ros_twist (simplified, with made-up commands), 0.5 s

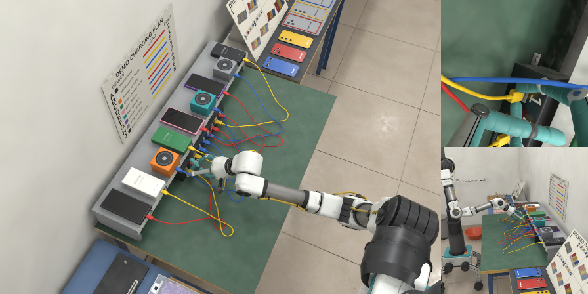R 679 -340 36, 75 5 -66, 65 -21 73, 40, tips 0 53 154, 14 1 200, -10 8 200. Base. Camera 223 308 1385, 25 -49 -83, -90 -44 -1

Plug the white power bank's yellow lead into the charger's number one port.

twist: {linear: {x: 0.000, y: 0.001, z: 0.001}, angular: {x: 0.00, y: 0.00, z: 0.00}}
gripper: {position: 0.046}
thumb: {thumb_x: 0.000, thumb_y: 0.000, thumb_z: 0.000}
index: {index_x: 0.025, index_y: 0.008, index_z: 0.004}
middle: {middle_x: -0.030, middle_y: 0.007, middle_z: 0.006}
cmd_vel: {linear: {x: 0.000, y: 0.000}, angular: {z: 0.000}}
